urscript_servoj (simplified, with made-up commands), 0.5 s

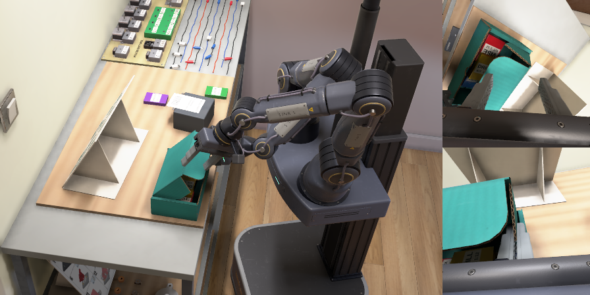R joints -92 71 -44 118 -75 41 157, 438 -2 105, 88 -37 -29, -41 -91 -5, 2. L joints -11 4 3 116 -29 34 -53, 464 165 208, 52 -15 -84, 85 18 49, 65. Torso joints 471. Base. Camera 697 1329 1330, -19 -72 -67, -98 20 6
right: servoj([-1.6116, 1.2429, -0.7636, 2.0573, -1.3021, 0.7228, 2.7316])
right: rq_move(251)
left: servoj([-0.1888, 0.0741, 0.0571, 2.0198, -0.5095, 0.5999, -0.9278])
left: rq_move(104)
set_torso([0.471])
set_base([0.000, 0.000, 0.0000])

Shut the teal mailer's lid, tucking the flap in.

right: servoj([-1.6003, 1.2328, -0.7525, 2.0583, -1.3123, 0.7306, 2.7371])
right: rq_move(254)
left: servoj([-0.2856, 0.4336, 0.1828, 1.6111, -0.4270, 1.2048, -1.2853])
set_base([0.000, 0.000, 0.0003])
